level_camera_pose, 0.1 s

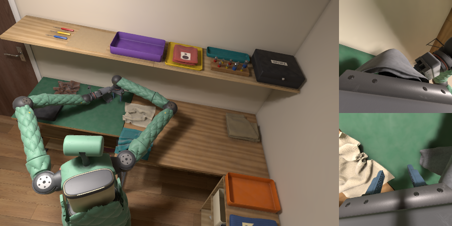R -258 1429 1436, 0 100 0, -90 0 44, 60. L -356 1393 1500, 77 -10 63, 43 -64 -63, 4. Base. Camera 1547, 11 73 68, 99 -15 0
R435857609500600500410500544060 L411848625577490563543436437004 B500500500

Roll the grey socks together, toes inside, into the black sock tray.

R436857609500600499411500545080 L411848625577490563544438435003
